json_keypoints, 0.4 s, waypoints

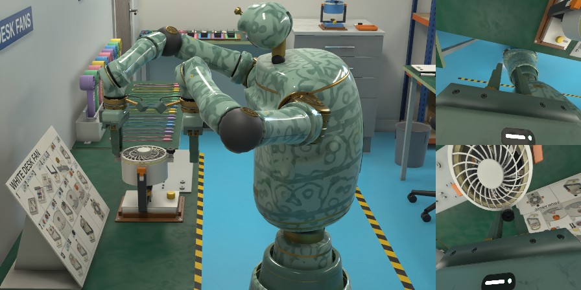R 556 -51 189, 0 0 -100, 30 95 0, 24. L 367 184 242, -1 -1 -100, -18 -98 1, 26. Base. Camera 577 1683 807, -17 -93 -33, -98 17 1
{"right": {"points": [555.2, -50.8, 309.3, 548.9, -71.8, 189.3, 562.2, -30.0, 189.3]}, "left": {"points": [367.9, 184.5, 361.8, 362.8, 161.2, 242.0, 371.1, 206.5, 241.7]}, "base": [0.0, 0.0, 0.000]}

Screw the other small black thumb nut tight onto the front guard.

{"right": {"points": [555.7, -50.8, 310.0, 546.8, -54.8, 190.0, 565.2, -47.0, 190.0]}, "left": {"points": [368.0, 184.5, 361.8, 362.8, 161.1, 241.9, 371.2, 206.4, 241.6]}}
